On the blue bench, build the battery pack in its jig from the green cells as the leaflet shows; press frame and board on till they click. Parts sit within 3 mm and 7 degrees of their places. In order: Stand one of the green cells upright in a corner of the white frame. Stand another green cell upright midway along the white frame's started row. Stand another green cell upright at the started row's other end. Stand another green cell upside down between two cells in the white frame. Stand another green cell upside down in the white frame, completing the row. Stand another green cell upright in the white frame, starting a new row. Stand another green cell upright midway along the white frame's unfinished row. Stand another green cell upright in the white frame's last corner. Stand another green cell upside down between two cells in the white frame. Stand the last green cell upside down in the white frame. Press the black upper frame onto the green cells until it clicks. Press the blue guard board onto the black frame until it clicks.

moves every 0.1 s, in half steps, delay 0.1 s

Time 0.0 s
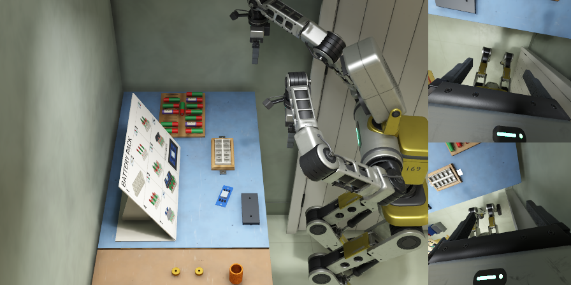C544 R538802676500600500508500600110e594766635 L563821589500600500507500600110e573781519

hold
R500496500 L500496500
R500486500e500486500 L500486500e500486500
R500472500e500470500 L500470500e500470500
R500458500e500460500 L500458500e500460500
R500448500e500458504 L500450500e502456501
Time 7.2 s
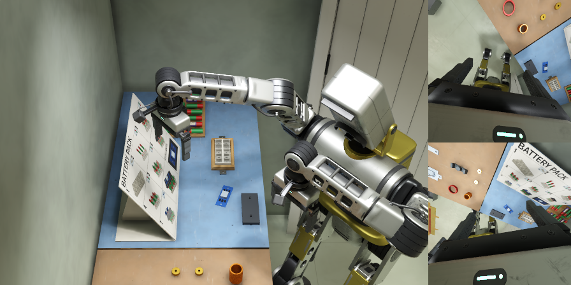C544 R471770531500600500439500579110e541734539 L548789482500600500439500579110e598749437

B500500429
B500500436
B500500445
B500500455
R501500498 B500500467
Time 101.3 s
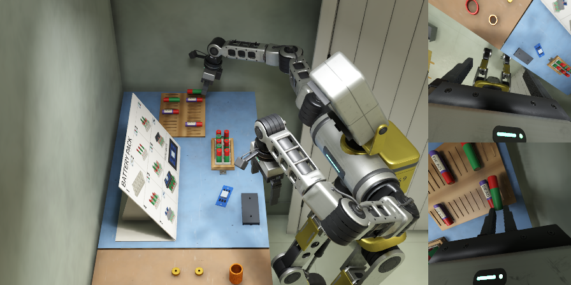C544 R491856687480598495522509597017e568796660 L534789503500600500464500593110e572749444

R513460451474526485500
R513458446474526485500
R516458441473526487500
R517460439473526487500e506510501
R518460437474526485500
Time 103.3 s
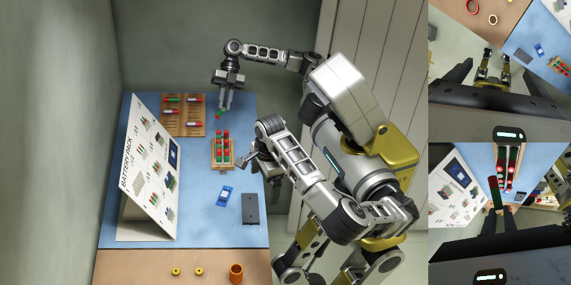C544 R510826623484561422596529503017e590804659 L534789503500600500464500593110e572750444

R512514468474526485500e541522489
R508520475474526485500
R505526480475526488500
R506536487476526486500
R504542496476526486500
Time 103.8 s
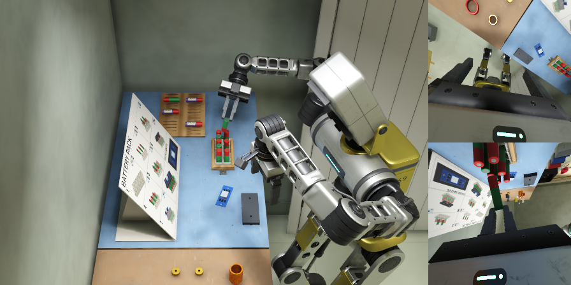C544 R512832616470544415596513473017e600809656 L534789503500600500464500593110e572749444

R502548501476524486500
R499552506479520488500
R498548508487512494500e508528488
R498542508e499522493
R499524502
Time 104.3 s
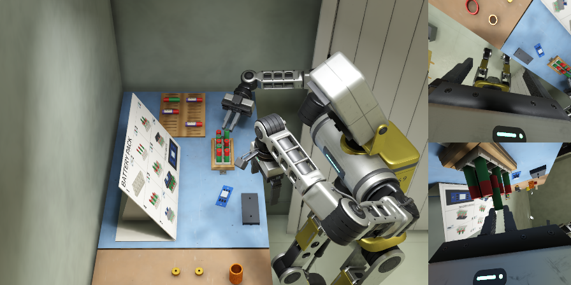C544 R512844617461534414591500459017e604815653 L534789503500600500464500593110e572749444

R500508500
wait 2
R500500500
R500504500
R499508502
R499512502
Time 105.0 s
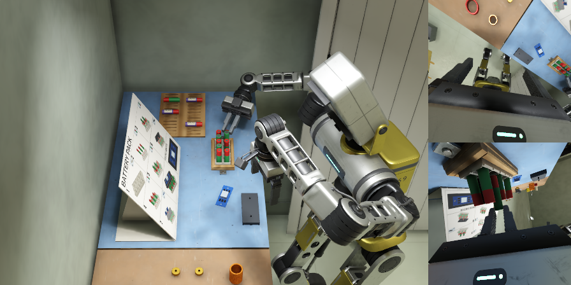C544 R512846617461534414591500459017e604816653 L534789503500600500464500593110e572749444

R500512500
R500510500
R500510500
R500508500
hold
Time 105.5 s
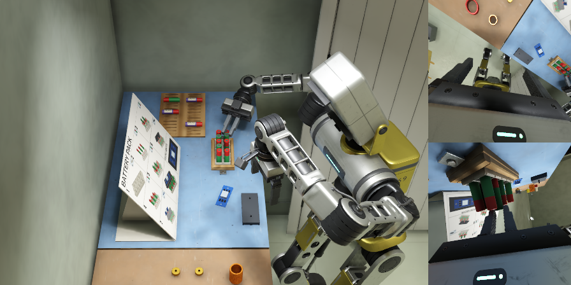C544 R512849617461534414591500459017e603817653 L534789503500600500464500593110e572749444

hold
hold
R500500500500500500510
R500500500500500500506
hold
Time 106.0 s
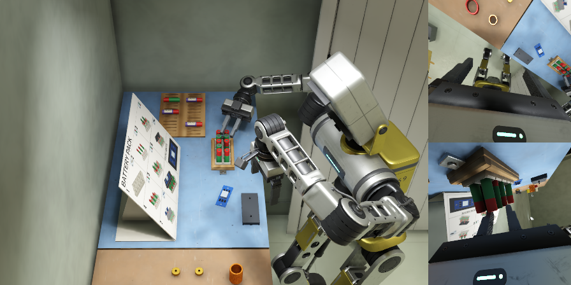C544 R512849617461534414591500459022e603817653 L534789503500600500464500593110e572749444

hold
R500496500
R499490502502498501500
R497486505509492504500
R493484510517482511500
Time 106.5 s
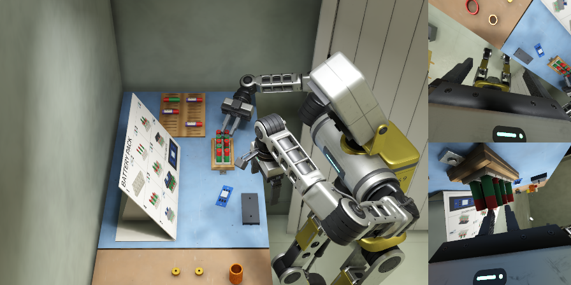C544 R512847618464537414593504463023e602815654 L534789503500600500464500593110e572749444

R489484517523476516500
R486484524525476517500
R481484529525476517504
R479486532525474517500
R475488537526474515500
